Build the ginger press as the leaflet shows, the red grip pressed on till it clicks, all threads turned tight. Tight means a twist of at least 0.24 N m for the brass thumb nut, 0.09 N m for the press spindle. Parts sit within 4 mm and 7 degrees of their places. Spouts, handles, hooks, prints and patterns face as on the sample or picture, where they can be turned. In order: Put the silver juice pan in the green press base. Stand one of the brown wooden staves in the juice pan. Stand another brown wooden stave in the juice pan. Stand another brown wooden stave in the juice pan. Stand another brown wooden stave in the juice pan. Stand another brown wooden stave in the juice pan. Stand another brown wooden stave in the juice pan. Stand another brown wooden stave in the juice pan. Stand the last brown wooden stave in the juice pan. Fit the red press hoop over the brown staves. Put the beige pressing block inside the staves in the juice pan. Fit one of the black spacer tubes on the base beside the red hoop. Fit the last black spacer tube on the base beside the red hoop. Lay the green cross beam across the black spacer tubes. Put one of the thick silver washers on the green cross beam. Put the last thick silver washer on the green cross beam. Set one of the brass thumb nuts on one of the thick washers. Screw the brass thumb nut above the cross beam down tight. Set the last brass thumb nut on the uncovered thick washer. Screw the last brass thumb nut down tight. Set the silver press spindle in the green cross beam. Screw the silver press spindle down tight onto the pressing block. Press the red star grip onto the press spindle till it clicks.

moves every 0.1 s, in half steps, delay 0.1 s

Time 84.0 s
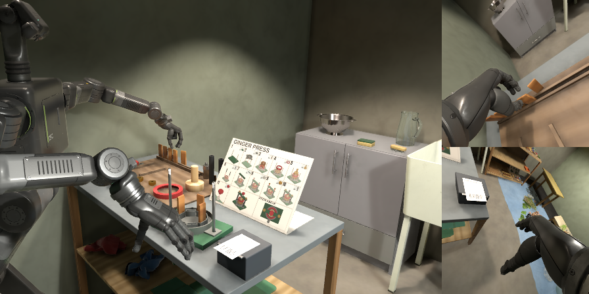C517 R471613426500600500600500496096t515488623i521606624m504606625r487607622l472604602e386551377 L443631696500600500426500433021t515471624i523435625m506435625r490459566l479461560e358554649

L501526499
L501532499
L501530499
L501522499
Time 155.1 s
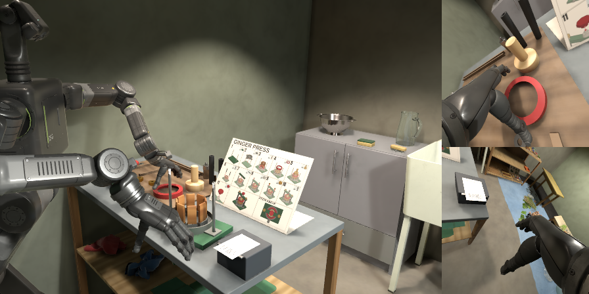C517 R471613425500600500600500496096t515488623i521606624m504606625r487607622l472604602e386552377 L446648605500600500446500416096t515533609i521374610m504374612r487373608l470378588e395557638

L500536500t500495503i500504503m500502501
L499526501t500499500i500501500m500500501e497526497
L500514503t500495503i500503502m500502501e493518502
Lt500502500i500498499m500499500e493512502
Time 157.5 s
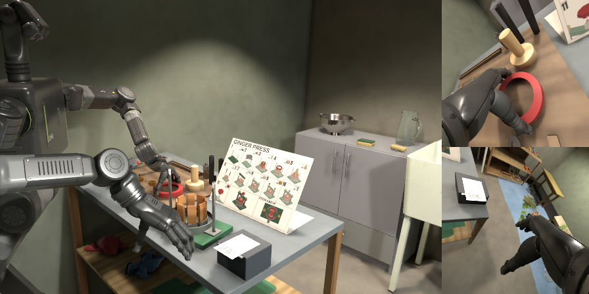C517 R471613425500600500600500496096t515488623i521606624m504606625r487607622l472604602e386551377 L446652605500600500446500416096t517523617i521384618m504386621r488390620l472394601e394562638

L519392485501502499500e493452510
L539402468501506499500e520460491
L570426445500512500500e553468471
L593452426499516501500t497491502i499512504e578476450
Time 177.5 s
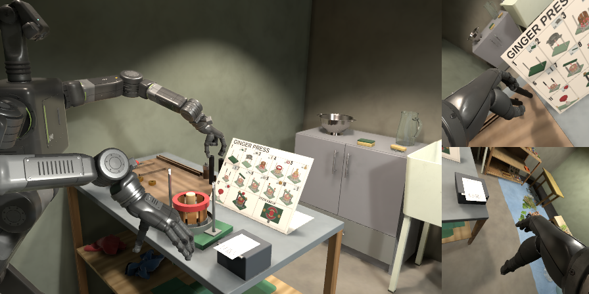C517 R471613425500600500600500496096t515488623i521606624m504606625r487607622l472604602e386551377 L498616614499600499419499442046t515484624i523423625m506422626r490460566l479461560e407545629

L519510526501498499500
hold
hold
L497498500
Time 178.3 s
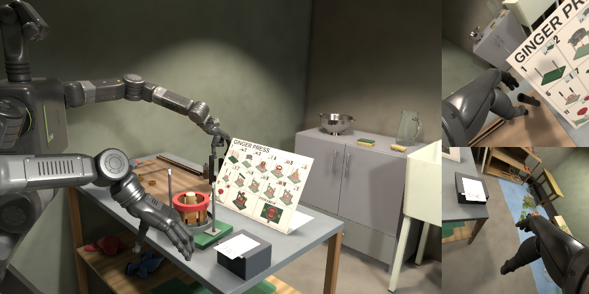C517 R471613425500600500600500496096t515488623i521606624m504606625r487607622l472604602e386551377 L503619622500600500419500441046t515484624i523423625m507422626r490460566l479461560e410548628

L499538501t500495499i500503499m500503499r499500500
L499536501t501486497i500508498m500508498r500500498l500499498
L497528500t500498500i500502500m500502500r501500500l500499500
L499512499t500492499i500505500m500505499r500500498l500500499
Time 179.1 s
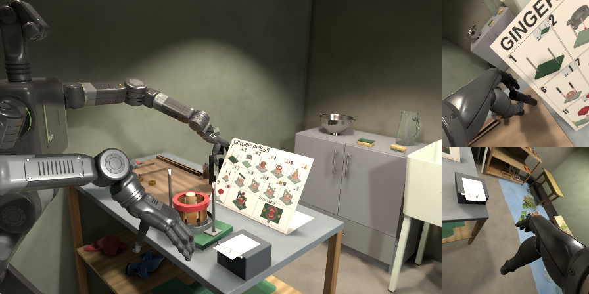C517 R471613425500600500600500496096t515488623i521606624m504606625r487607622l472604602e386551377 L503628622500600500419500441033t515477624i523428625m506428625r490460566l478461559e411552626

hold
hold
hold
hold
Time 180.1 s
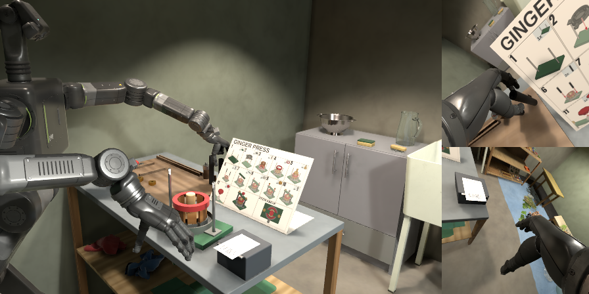C517 R471613425500600500600500496096t515488623i521606624m504606625r487607622l472604602e386551377 L503628622500600500419500441033t515477625i523428625m506429625r490460566l478460559e411552626

Lt500495500i500504500m500505500
Lt500495500i500504500m500505500
Lt500495500i500504500
Lt500495500i500504500m500505500
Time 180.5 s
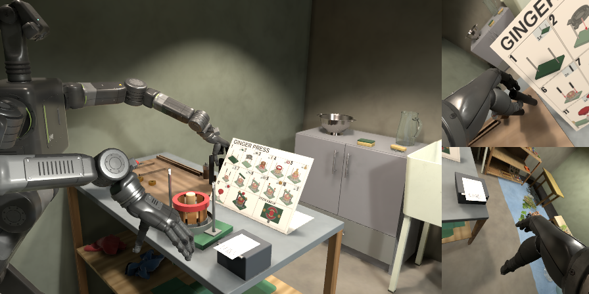C517 R471613425500600500600500496096t515488623i521606624m504606625r487607622l472604602e386551377 L503628622500600500419500441021t515471625i523434625m506436625r490460566l478460559e411552626

Lt500501500i500504500m499500500
Li500504500
Li500505500
Lt500498499i500501500m501500500
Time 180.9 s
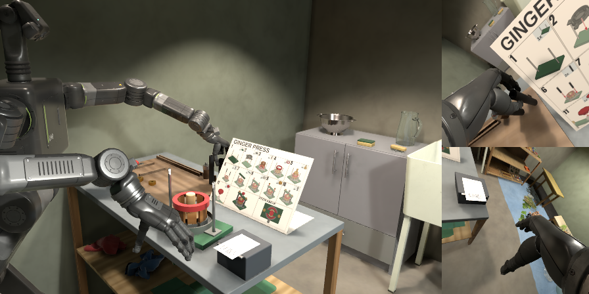C517 R471613425500600500600500496096t515488623i521606624m504606625r487607622l472604602e386551377 L503628622500600500419500441020t515472625i524438625m506436625r490460566l478460559e411552626

Lt501490498i500501499m501503499r500500499
Lt501486496i499502498m500505498r500500497l501500497
Lt501488497i499504498
L497492500t501489497i499506498m499506498r500500497
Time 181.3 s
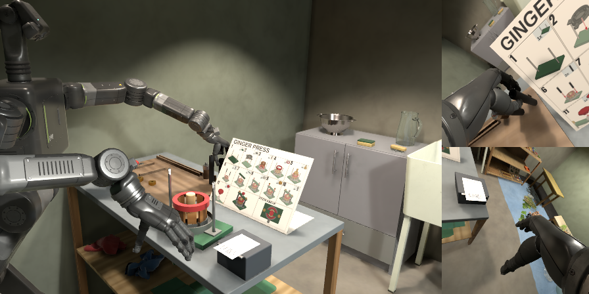C517 R471613425500600500600500496096t515488623i521606624m504606625r487607622l472604602e386551377 L503628622500600500419500441016t515468624i524437625m506436625r490460564l479460558e411552626

L499480501t501488496i499508498m500507497r500500497l501500498
L499456499t501486496l500500498
L496428493r500500497l500500498e492464509
L488408475t501485496m500507498r500500497l500500498e489452512
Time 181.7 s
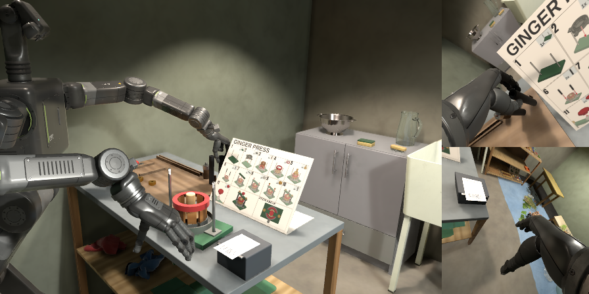C517 R471613425500600500600500496096t515488623i521606624m504606625r487607622l472604602e386552377 L503621621500600500419500441015t515468624i523439625m506437625r490460560l479460555e410549628

L476406450t501483495i499507498m500509497l500499498e487446507
L467414422t501482494i499507498m499511496r500499498l500499498
L460424400t501482493m499513494l500499498
L457428389500502500500t501481493i499506498m499514494r500499498
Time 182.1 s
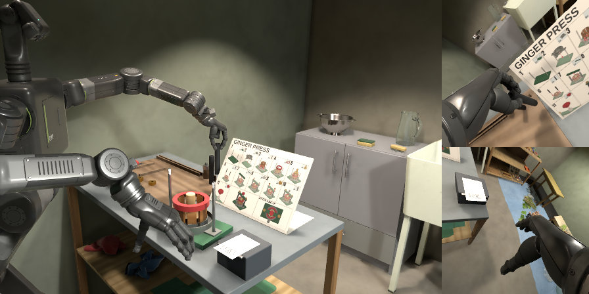C517 R471613425500600500600500496096t515488623i521606624m504606625r487607622l472604602e386552377 L499606610500600500419500441012t515466624i523442624m506436626r490460558l479459552e408541629

L455430385m500515494r499499499l500499499e509456481
L455428385
L455430388
L458432385t500482494r500498499
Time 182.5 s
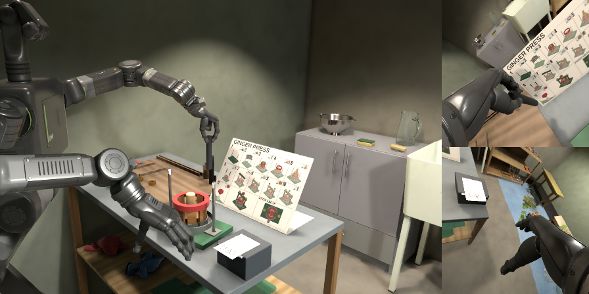C517 R471613425500600500600500496096t515488623i521606624m504606625r487607622l472604602e386551377 L490592588501600500419501442011t516465624i523443624m506436626r490459557l478458551e409533626

L465436383e534456444
L482448380e544460428
L503460375e553470410
L521472371e559484395
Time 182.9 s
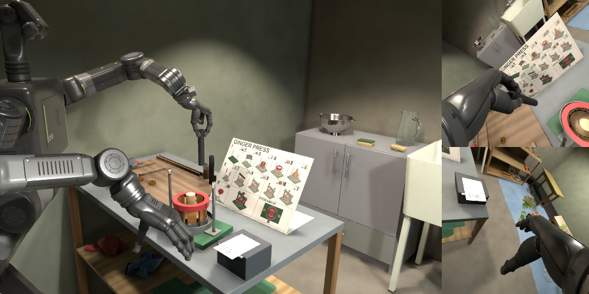C517 R471613425500600500600500496096t515488623i521606624m504606625r487607622l472604602e386551377 L485581564500600500419500442011t516465624i523443624m506436626r490457556l478458551e416525615

L531478369e555488384
L534482369e548494377
L534480372e540498372
L530484379t499482494i499504499m500516493e531506375
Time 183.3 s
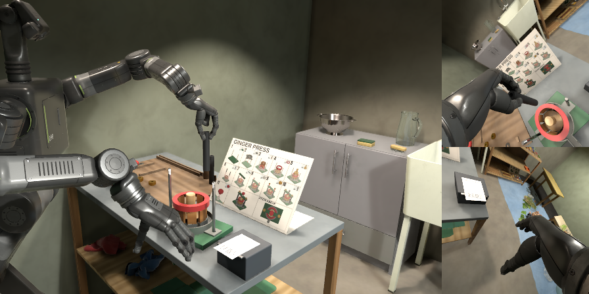C517 R471613425500600500600500496096t515488623i521606624m504606625r487607622l472604602e386552377 L492577537500600500419500442011t516465624i523443624m506436626r490457556l478458551e427522593

L527488390
L519496419e515520412
L510504455e512526447
L504504484e508522477
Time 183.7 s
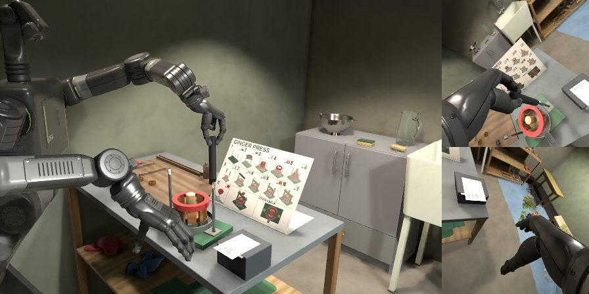C517 R471613425500600500600500496096t515488623i521606624m504606625r487607622l472604602e386552377 L497576517499600500419500442011t515466624i523443624m507436626r490457556l478458551e432525571

L500502500
hold
hold
hold
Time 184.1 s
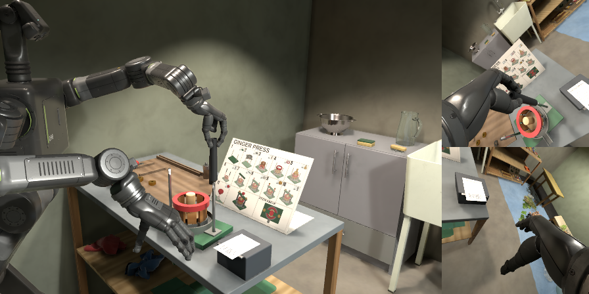C517 R471613426500600500600500496096t515488623i521606624m504606625r487607622l472604602e386552377 L498577516500600500419500442011t515466624i523443624m507436626r490457556l478458551e433527568

Lt499482493i499502499m499516492
hold
L497498500
L499498499503500500500
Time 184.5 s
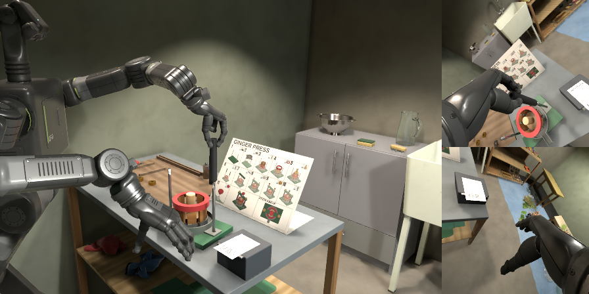C517 R471613425500600500600500496096t515488623i521606624m504606625r487607622l472604602e386552377 L498577516500600500419500442011t515466624i523443624m506436626r490457556l478458551e433527568

L498500496506500500500e504514482
L500500494507500501500e504518479
L500504494507500501500e505518474
L500504497507500501500
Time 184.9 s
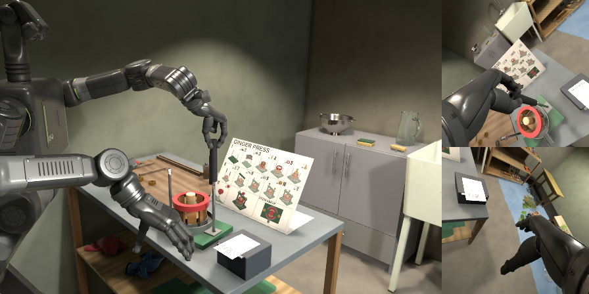C517 R471613425500600500600500496096t515488623i521606624m504606625r487607622l472604602e386552377 L498577515499600504419501442011t515466624i523443624m506436625r490457556l478458551e433529566

L497508500
L497510503
L497510503
L499506501
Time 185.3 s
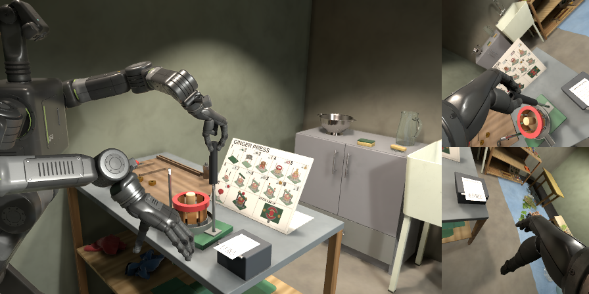C517 R471613425500600500600500496096t515488623i521606624m504606625r487607622l472604602e386552377 L498580515499600506418502442011t515466624i523443624m506436625r490457556l478458551e433531564

L499502501
hold
L496498502
hold
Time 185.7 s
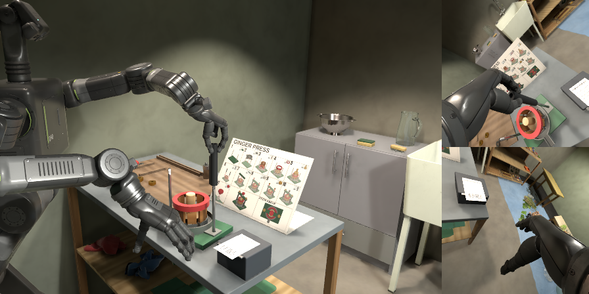C517 R471613425500600500600500496096t515488623i521606624m504606625r487607622l472604602e386552377 L498581514499600506418503442011t515466624i523443624m506436625r490457556l478458551e434532564

hold
L497510503
L497526503e507530498
L497546503t498482494i500501500m499517492e508542500
L497558503
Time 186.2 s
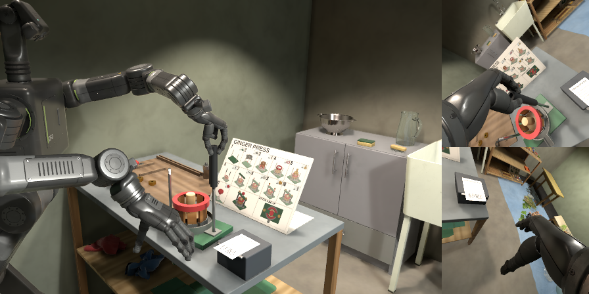C517 R471613425500600500600500496096t515488623i521606624m504606625r487607622l472604602e386552377 L498583515499600506419503442011t515466624i523443624m506436625r490457556l478458551e434534564

L497564503
L497564500e504556498
L496564502
L497566503
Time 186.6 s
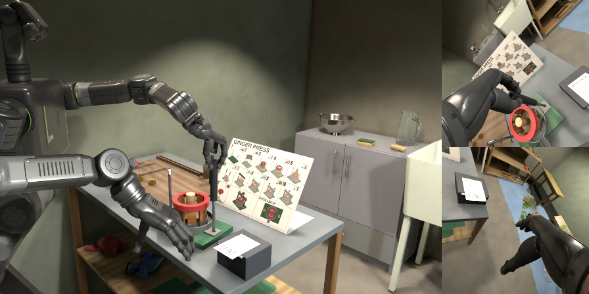C517 R471613425500600500600500496096t515488623i521606624m504606625r487607622l472604602e386552377 L498596514499600506418503442012t515466624i523443624m505436625r490457556l478458551e435543565

L497564503e501552493
L499566501e497558494
L497564500e496550493
L499562501e496548490
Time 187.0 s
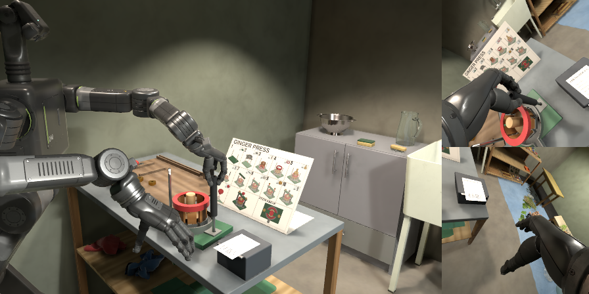C517 R471613425500600500600500496096t515488623i521606624m504606625r487607622l472604602e386552377 L498610515499600506419502442012t515466624i523443624m505436625r490457556l478458551e436555565

L496552502e494548492
L496540502
L497524503
L499514501
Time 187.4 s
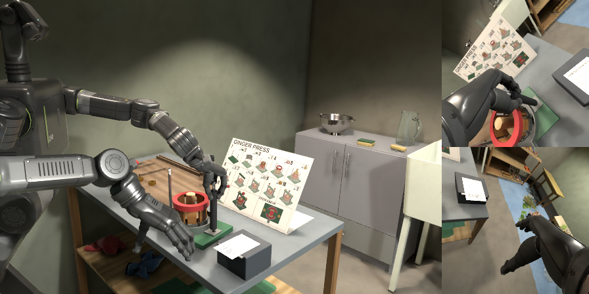C517 R471613425500600500600500496096t515488623i521606624m504606625r487607622l472604602e386552377 L498621515499600506419502442012t515466624i523443624m505436625r490457556l478458551e435563564

hold
hold
L496498502t497482493m500517491
hold
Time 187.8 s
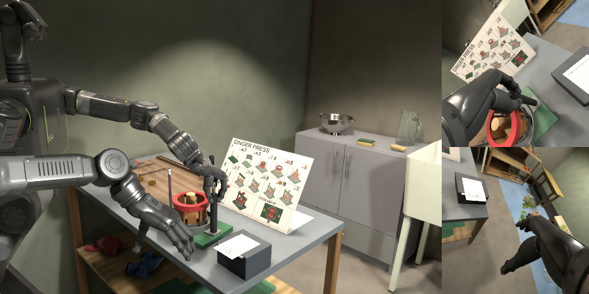C517 R471613425500600500600500496096t515488623i521606624m504606625r487607622l472604602e386552377 L498623514499600506418503442012t515466624i523443624m505436625r490457556l478458551e434565563

hold
hold
Lt499486495m500513494
L497496503t500495499i500501500m500505498
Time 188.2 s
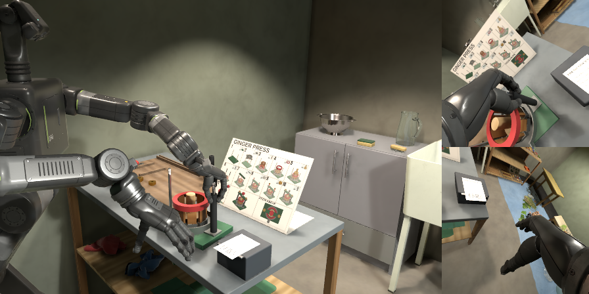C517 R471613425500600500600500496096t515488623i521606624m504606625r487607622l472604602e386552377 L498623514499600506419503442012t513466624i523443624m505436625r490457556l478458551e434565563

Lt500501500i500499500m500499500
L499494501t500501500i500498500m500499500
L499486501t500502500i500497500m500499500
L499472501t500502500i500497500m500498500
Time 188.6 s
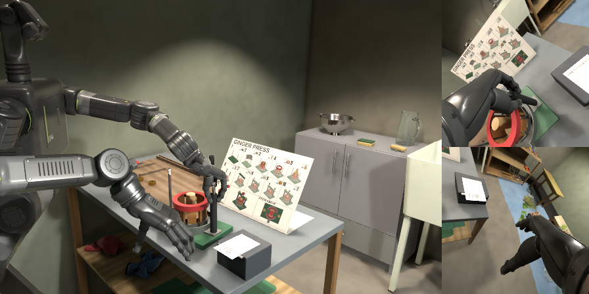C517 R471613425500600500600500496096t515488623i521606624m504606625r487607622l472604602e386552377 L498623515499600506418502442015t513468624i523442624m505434626r490457556l478458551e434565564

L497442503t500507500i500493501m500495500r500501501l500501501
L497414503t501511500i500488501m500490500r500500503l500500503
L497392506i500489501m501492500r500501504l500501504
L497388511i500492500m501497500r500503504l501503504e504438510
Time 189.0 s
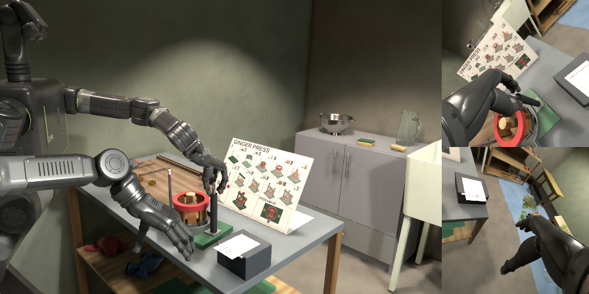C517 R471613425500600500600500496096t515488623i521606624m504606625r487607622l472604602e386552377 L498613515499600506418503442027t513474624i523435625m506429626r490458557l478459552e435560565

L497410535t501502500m501502500r500502506l501502504e502448532
L494444564499498501500l501501504e498470559
L494486599r500500504e494494591
L493512623497498500500
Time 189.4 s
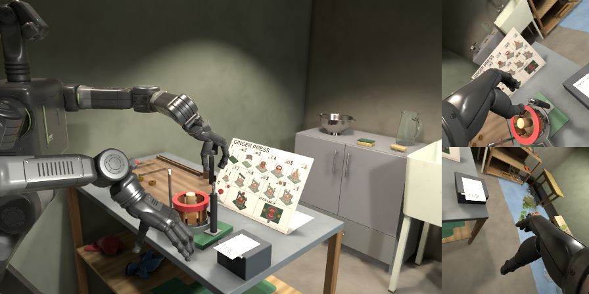C517 R471613425500600500600500496096t515488623i521606624m504606625r487607622l472604602e386552377 L498595521499600506419502442038t515480624i523427625m507427626r490460564l479461557e436550572

L492528636499498499500l500500501
L492528636499498499500r500500501
L492528633497498500500e463516603
L493528635e454510603
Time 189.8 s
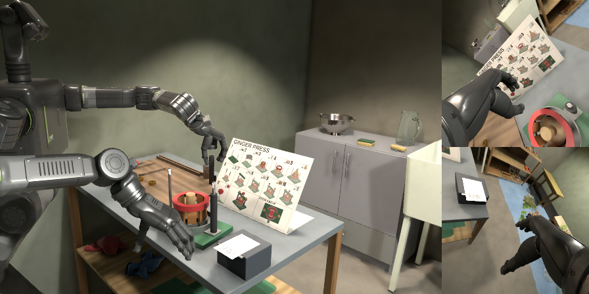C517 R471613426500600500600500496096t515488623i521606624m504606625r487607622l472604602e386552377 L497599546499600504419502441038t515480624i523427625m507427626r490460566l479461559e431554595

L492528633499498499500e448506597
L492532636
L492528636499498499500
L492528636497498500500
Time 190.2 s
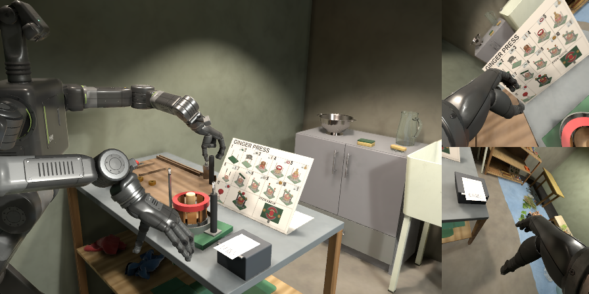C517 R471613425500600500600500496096t515488623i521606624m504606625r487607622l472604602e386552377 L495606572500600503420502440038t515480624i523427625m507427626r490460566l479461559e421556614

L493528635497498500500e439508566
L492528633e442502558
L492526633499498499500
L492528633499496499500
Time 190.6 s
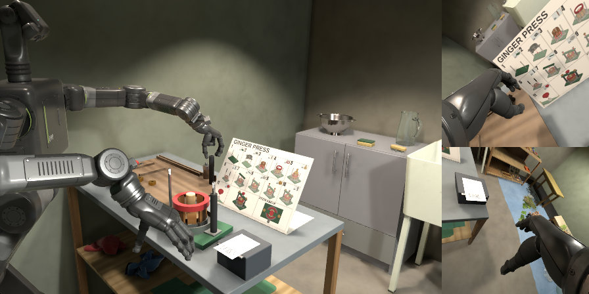C517 R471613425500600500600500496096t515488623i521606624m504606625r487607622l472604602e386552377 L494611599500600502421501439038t515480624i523427625m507427626r490460566l479461559e409558628

L493526629
L493526620499498499500
L494520596
L497512564e485498510
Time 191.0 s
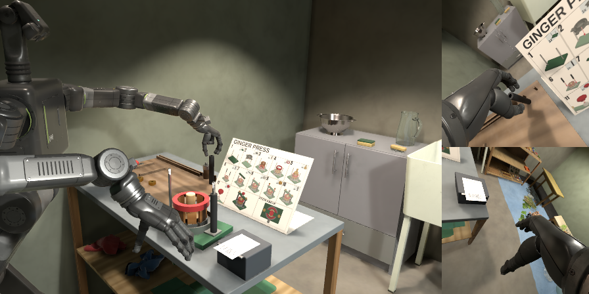C517 R471613425500600500600500496096t515488623i521606624m504606625r487607622l472604602e386552377 L493617624500600500422500438038t515480624i523427625m507427626r490460566l479461559e399560636

L498504528
hold
hold
hold
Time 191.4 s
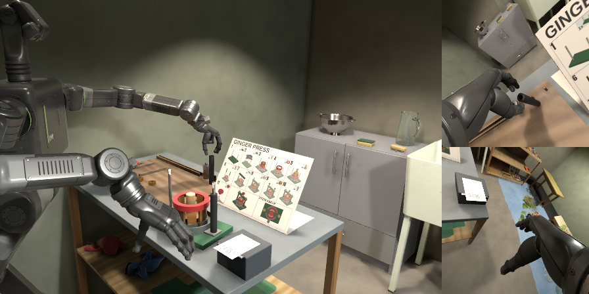C517 R471613425500600500600500496096t515488623i521606624m504606625r487607622l472604602e386552377 L492619633500600500422500437038t515480624i523427625m507427626r490460566l479461559e396560637

L499498501
L499504501
L500516500
L500528500
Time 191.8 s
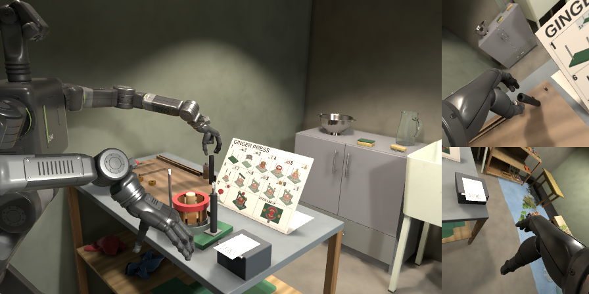C517 R471613425500600500600500496096t515488623i521606624m504606625r487607622l472604602e386552377 L492620633500600500422500437038t515480624i523427625m507427626r490460566l479461559e396560637

L500538500
L499536501
L499528501
L499514501499498499500
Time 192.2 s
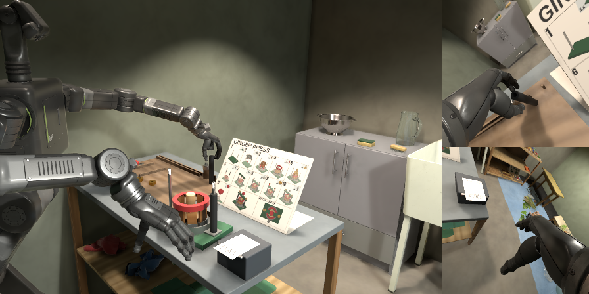C517 R471613425500600500600500496096t515488623i521606624m504606625r487607622l472604602e386552377 L492627633500600500422500437038t515480624i523427625m507427626r490460566l479461559e397563636

hold
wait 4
L500498500
L500498497
hold
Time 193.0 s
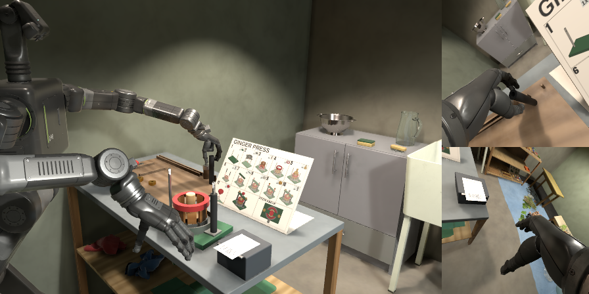C517 R471613425500600500600500496096t515488623i521606624m504606625r487607622l472604602e386552377 L492628633501600500423500437038t515480624i523427625m507427626r490460566l479461559e397564636

hold
hold
Lt500497500i500502500m500504500
Lt500495500i500504500m500506500
Lt500495500
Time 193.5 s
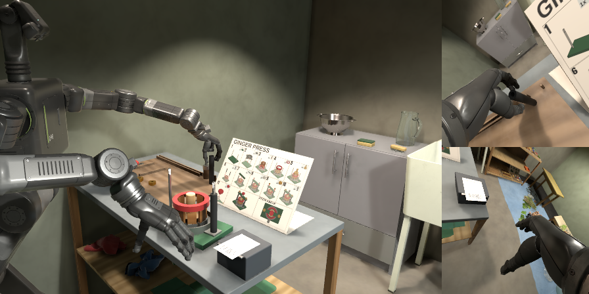C517 R471613425500600500600500496096t515488623i521606624m504606625r487607622l472604602e386552377 L492628633501600500423500437037t515479624i523427625m507428626r490460566l479461559e397564636

Lt500495500i500504500m500506499
Lt500496500i500504500m500506499
L499498501t500496500i500504500m500506500
Lt500495500i500504500m500505500
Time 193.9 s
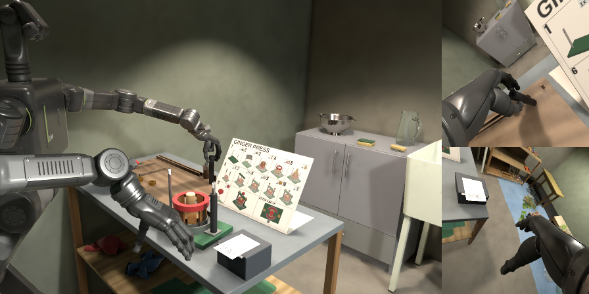C517 R471613425500600500600500496096t515488623i521606624m504606625r487607622l472604602e386552377 L492628633501600500423500437024t515473624i523432625m507435625r490460566l479461559e397564636

Lt500495500i500504500m500505500
Lt500501500i500504501m500499500
Li500504500
Lt500501499i500505500
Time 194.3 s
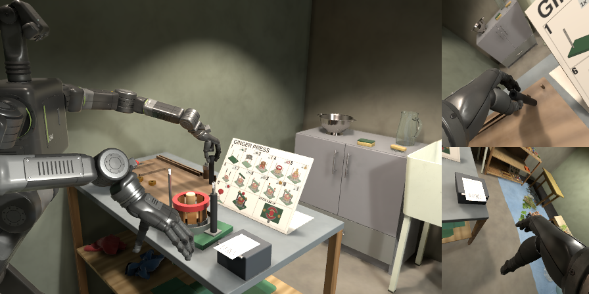C517 R471613425500600500600500496096t515488623i521606624m504606625r487607622l472604602e386552377 L492628633501600500423500437019t515471625i523437625m507438626r490460566l479461559e397564636

Lt500497499i500502499m500502499
Lt501488497i500504498m499506498r500500499l500500499
Lt502480495i499507498m499509497r500500497l501500497
Lt502476493i498511497m499510496
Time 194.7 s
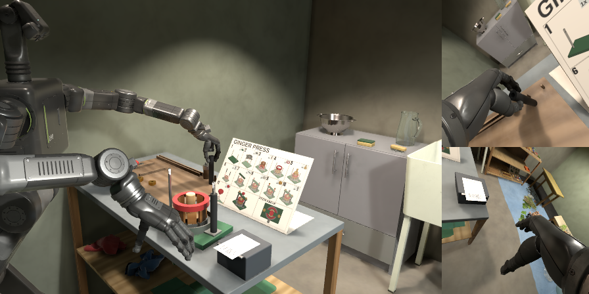C517 R471613425500600500600500496096t515488623i521606624m504606625r487607622l472604602e386552377 L492628633501600500423500437018t515472624i524439625m507439625r490460566l478461559e397564636

L500486500t501485496i498508498m500506498r500500497
L499472499i498509497m500507497r500500497l501499497
L497444497
L493422490r500500497
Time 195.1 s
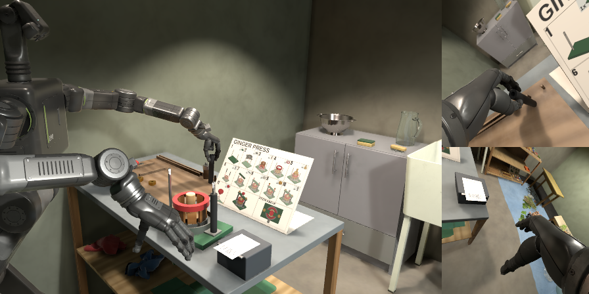C517 R471613425500600500600500496096t515488623i521606624m504606625r487607622l472604602e386552377 L493626633500600500423500437015t515469624i523439626m506439625r490460562l479461556e397563636

L485406469500500500500t501484495i499510496m500508496r500500497l500500498e493458510
L476406444t501482494i499511496m500509496l500500498
L467412419t501479493i498512496r500499497l500500498
L460418406m499509496l500499498
